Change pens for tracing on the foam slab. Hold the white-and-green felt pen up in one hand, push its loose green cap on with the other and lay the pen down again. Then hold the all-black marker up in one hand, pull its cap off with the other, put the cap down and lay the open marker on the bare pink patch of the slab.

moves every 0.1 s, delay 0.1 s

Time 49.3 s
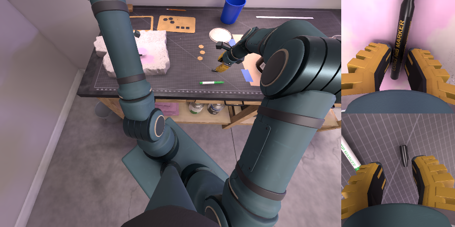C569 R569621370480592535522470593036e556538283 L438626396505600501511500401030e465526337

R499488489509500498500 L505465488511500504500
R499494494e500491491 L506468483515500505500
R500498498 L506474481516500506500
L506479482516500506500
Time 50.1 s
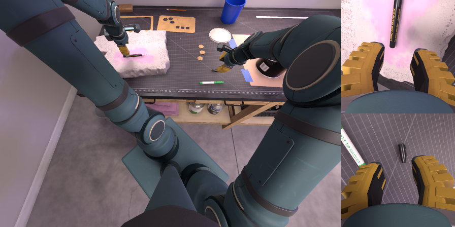C569 R568616366482588544522460589036e557529275 L442605384492593537509538408036e450510300

hold
R500500500 L499500500500500500500
hold
hold
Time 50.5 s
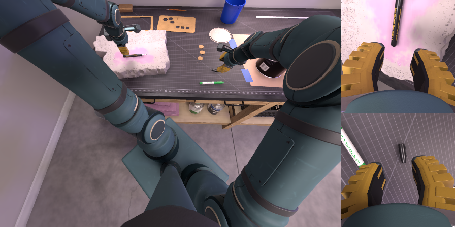C569 R568616366482588544522460589036e557529275 L442604384491592539509540409036e448510296

hold
hold
hold
hold
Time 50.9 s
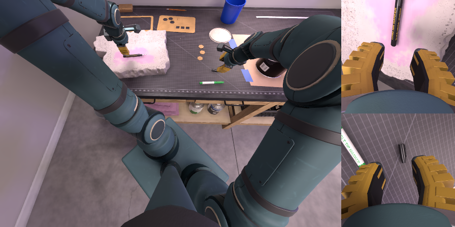C569 R568616366482588544522460589036e557529275 L442604384491592539509540409036e448510296

hold
hold
hold
hold
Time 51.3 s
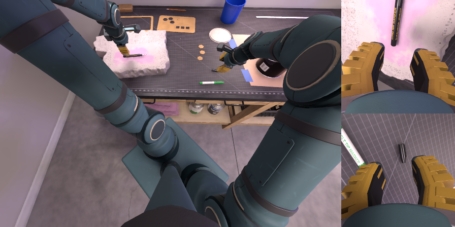C569 R568616366482588544522460589036e557529275 L442604384491592539509540409036e448510296

done
